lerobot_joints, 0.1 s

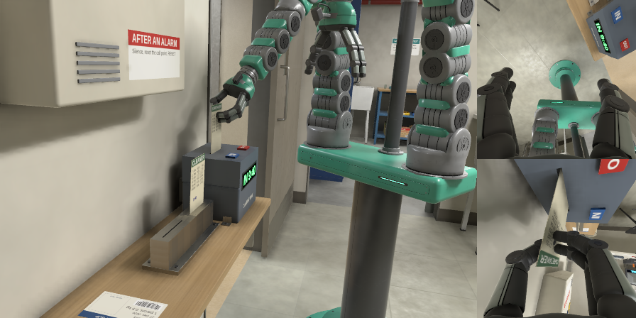R joints -8 2 1 33 -8 -2 -104, 634 -117 1016, 71 15 -68, -40 89 -22, 0, tips 0 -10 146, 12 3 139, -12 3 139. L joints -5 3 0 19 1 32 96, 507 165 1156, 0 0 -100, 0 -100 0, 126, tips 0 75 145, 12 -74 147, -12 -74 147. Camera 1254 797 1165, -59 -77 -24, -80 60 4
{"right_j1.pos": -8.3, "right_j2.pos": 1.7, "right_j3.pos": 1.4, "right_j4.pos": 33.4, "right_j5.pos": -7.8, "right_j6.pos": -1.8, "right_j7.pos": -104.5, "right_grip.pos": 0, "right_thumb_x.pos": 0.0, "right_thumb_y.pos": -9.6, "right_thumb_z.pos": 145.6, "right_index_x.pos": 11.5, "right_index_y.pos": 2.7, "right_index_z.pos": 139.4, "right_middle_x.pos": -11.5, "right_middle_y.pos": 2.9, "right_middle_z.pos": 139.5, "left_j1.pos": -5.3, "left_j2.pos": 3.2, "left_j3.pos": -0.5, "left_j4.pos": 18.6, "left_j5.pos": 0.9, "left_j6.pos": 31.9, "left_j7.pos": 95.5, "left_grip.pos": 100, "left_thumb_x.pos": 0.0, "left_thumb_y.pos": 75.1, "left_thumb_z.pos": 145.4, "left_index_x.pos": 11.5, "left_index_y.pos": -74.1, "left_index_z.pos": 146.5, "left_middle_x.pos": -11.5, "left_middle_y.pos": -74.1, "left_middle_z.pos": 146.5}

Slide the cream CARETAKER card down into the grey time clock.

{"right_j1.pos": -8.3, "right_j2.pos": 2.0, "right_j3.pos": 1.2, "right_j4.pos": 33.7, "right_j5.pos": -7.9, "right_j6.pos": -2.6, "right_j7.pos": -104.2, "right_grip.pos": 0, "right_thumb_x.pos": 0.0, "right_thumb_y.pos": -0.2, "right_thumb_z.pos": 141.6, "right_index_x.pos": 11.5, "right_index_y.pos": -3.9, "right_index_z.pos": 135.7, "right_middle_x.pos": -11.5, "right_middle_y.pos": -3.8, "right_middle_z.pos": 135.8, "left_j1.pos": -5.3, "left_j2.pos": 3.2, "left_j3.pos": -0.5, "left_j4.pos": 18.6, "left_j5.pos": 0.9, "left_j6.pos": 31.9, "left_j7.pos": 95.5, "left_grip.pos": 100, "left_thumb_x.pos": 0.0, "left_thumb_y.pos": 75.1, "left_thumb_z.pos": 145.4, "left_index_x.pos": 11.5, "left_index_y.pos": -74.1, "left_index_z.pos": 146.5, "left_middle_x.pos": -11.5, "left_middle_y.pos": -74.1, "left_middle_z.pos": 146.5}
